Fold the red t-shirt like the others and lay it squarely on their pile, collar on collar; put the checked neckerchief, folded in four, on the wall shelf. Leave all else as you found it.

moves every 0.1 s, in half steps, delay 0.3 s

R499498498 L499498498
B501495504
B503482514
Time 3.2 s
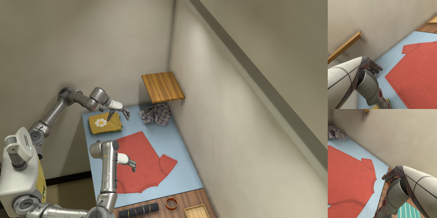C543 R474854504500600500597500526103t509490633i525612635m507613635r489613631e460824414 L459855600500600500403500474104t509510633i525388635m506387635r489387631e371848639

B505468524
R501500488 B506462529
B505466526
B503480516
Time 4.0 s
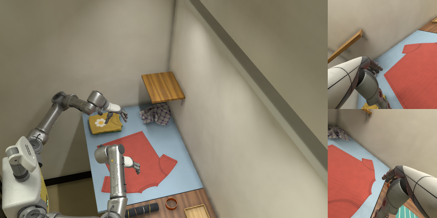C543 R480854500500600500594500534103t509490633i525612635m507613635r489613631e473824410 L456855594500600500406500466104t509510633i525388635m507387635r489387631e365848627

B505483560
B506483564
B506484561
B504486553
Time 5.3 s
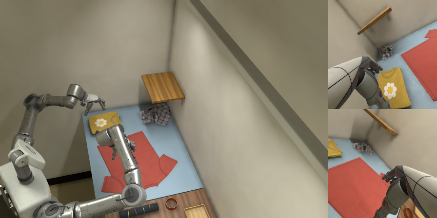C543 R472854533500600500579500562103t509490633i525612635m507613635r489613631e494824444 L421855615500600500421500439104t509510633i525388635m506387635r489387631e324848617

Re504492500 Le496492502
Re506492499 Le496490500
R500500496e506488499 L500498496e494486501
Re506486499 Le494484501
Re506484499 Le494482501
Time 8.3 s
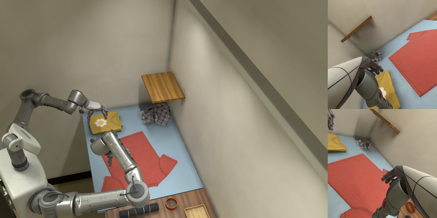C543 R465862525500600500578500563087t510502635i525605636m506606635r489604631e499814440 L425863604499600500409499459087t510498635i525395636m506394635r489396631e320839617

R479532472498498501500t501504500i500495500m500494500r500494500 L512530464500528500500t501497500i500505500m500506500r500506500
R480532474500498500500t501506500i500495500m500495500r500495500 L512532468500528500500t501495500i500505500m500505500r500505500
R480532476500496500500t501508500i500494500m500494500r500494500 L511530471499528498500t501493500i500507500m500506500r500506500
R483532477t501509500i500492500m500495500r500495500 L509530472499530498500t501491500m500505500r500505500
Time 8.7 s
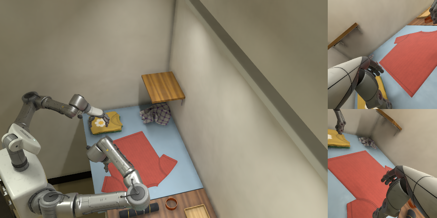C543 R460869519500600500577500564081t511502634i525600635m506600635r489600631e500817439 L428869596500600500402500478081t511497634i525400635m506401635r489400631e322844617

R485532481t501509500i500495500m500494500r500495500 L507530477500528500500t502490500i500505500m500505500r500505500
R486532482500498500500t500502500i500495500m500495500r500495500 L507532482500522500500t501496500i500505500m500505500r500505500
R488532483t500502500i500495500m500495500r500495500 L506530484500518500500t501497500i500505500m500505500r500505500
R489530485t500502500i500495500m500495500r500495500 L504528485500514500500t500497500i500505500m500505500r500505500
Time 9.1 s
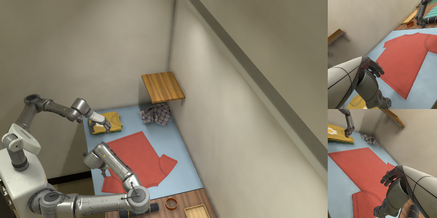C543 R457876514500600500576500565066t512510634i525592635m506593635r489593631e500821438 L431876590500600500400500500067t512490634i525408635m506407635r489407631e324848616

R489528485i500495500m500495500r500495500 L502528486500510500500i500505500m500505500r500505500
R490528487t501503500i500495500m500495500r500495500 L502528486499510498500t501496500i500505500m500505500r500505500
R491526489500498500500t501504500i500495500m500495500r500495500 L503526488499510498500t501497500i500505500m500505500r500505500
R491524491t501504500 L502524490500510500500t501496500
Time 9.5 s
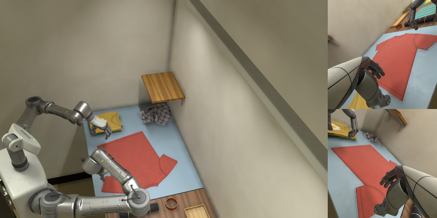C543 R454883511500600500575500566055t513515634i525586635m506587635r489587631e500826437 L432883586500600500401499514055t513485634i525413635m506413635r489413631e325852616

R494522492t501505500i500497500m500497500r500497500 L503522492500510500500t500494500i500503500r500503500
R494522492m500499500 L502520495500508500500t501484498i499509499m500505499
R495520494t501510498i500494499m500497499r500498500 L500518496500506500500t500499500i500502500m500503500r500502500
R498516495t500502500i500499500m500498500 L500516496500506500500t499500500i500501500m500501500
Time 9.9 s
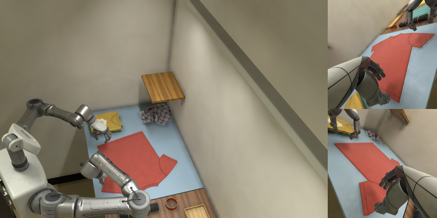C543 R452889509500600500575500567045t513519634i525580635m506581635r489581631e500830437 L433889584500600500402500521045t514480634i525419635m506419635r489419631e326856615

R498512496t500504499i500498500 L498514496502506499500t499506501i501497501
R498508496t499497501i500502501 L499508498
Ri500501500 L499502498500502500500
hold
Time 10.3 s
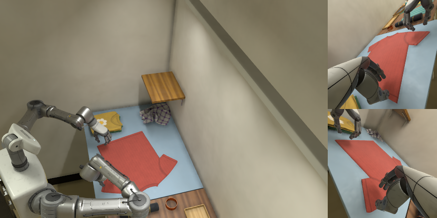C543 R452894508500600500575500567034t515526633i525576635m506578635r489579631e500833437 L434894583500600500404500527035t515474634i524424635m506423635r489421631e326858614

hold
hold
hold
L497496497
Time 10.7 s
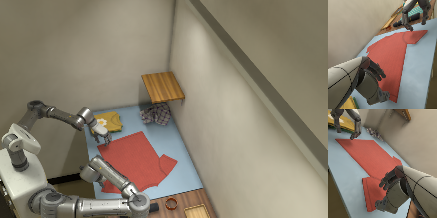C543 R452895508500600500575500567038t514523634i525577635m506578635r489579631e500834437 L434895583500600500404500529038t514476634i525422636m506422635r489422631e326858614

R497496497
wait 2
R499500498
hold
R499502498 L499500498
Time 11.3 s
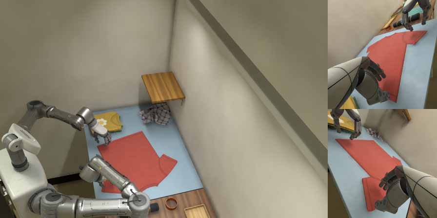C543 R451895508500600500575500567038t514523634i525577635m506578635r489579631e500834437 L433895583500600500404500529038t514476634i525422636m506422635r489422631e326858614

R499506498 L499506498
R499510498 L499510498
R499514498 L499514498
R499516498 L499516498
R499518498 L498516496
R499518498 L498516496
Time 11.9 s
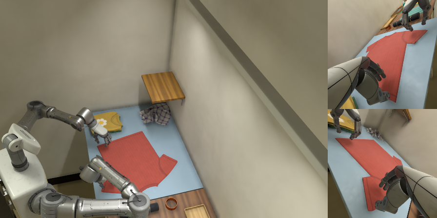C543 R451896508500600500575500567038t514523634i525577635m506578635r489579631e500835437 L433896583500600500404500529038t514476634i525422636m506422635r489422631e326859614

R498516496 L499516498
R499514498 L499514498
R499512498 L499512498
R499508498 L499508498
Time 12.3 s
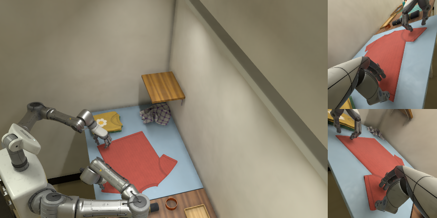C543 R451901508500600500575500567038t514523634i525577635m506578635r489579631e500839437 L433900583500600500404500529038t514476634i525422636m506422635r489422631e325862613

R499504498 L499504498
hold
hold
hold
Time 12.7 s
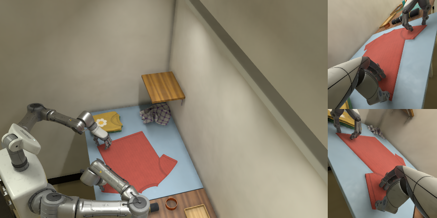C543 R451903508500600500575500567038t514523634i525577635m506578635r489579631e500840437 L433903583500600500404500529038t514476634i525422636m506422635r489422631e325863613

R499500498 L499500498
R499502498 L499502498
R499504498 L499502498
L499502498
hold
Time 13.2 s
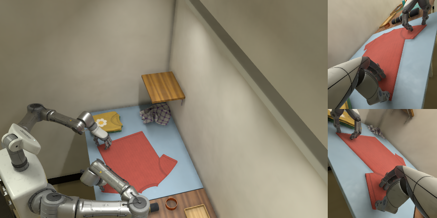C543 R451903508500600500575500567038t514523634i525577635m506578635r489579631e500840437 L433903583500600500404500529038t514476634i525422636m506422635r489422631e325863612

R499500498
hold
hold
R499500498 L499500498
R499502498 L499502498
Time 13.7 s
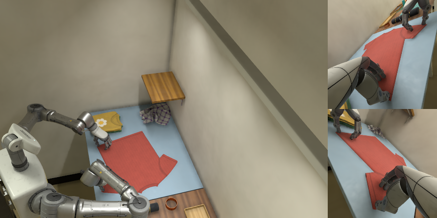C543 R452904508500600500575500567038t514523634i525577635m506578635r489579631e500841437 L433904583500600500404500529038t514476634i525422636m506422635r489422631e325863612

R497504499 L499504498
R497504499 L499504498
R499504498
hold
hold
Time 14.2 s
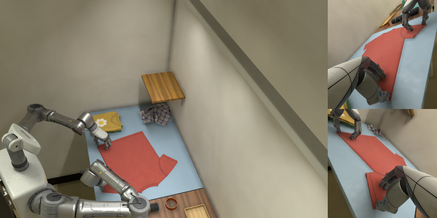C543 R451904508500600500575500567038t514523634i525577635m506577635r489579631e500841437 L434904583500600500404500529038t514476634i525422636m506422635r489422631e325864612

Rt500501499 Li500500499m500501500
Rm501501500
Rt500502499m501500500r500499500 Lt500499500i500501499
Rt500501500r500497500 Lt500498500i499500500r500503500
R500504500t500509499i500496500m500498500r500494500 L501502497t501490499i499504500m500502500r500505500
R503502501t501519496i499490498m499495499 L503502497t502480495i499510499m500505499
R503502501t503530491i499483496m499491498 L503502497t503469490i499517496m500509498r500503500
R503502501t502527490i499483495m499490497r500497500 L503500497t502473489i499517495m500510497r500504500
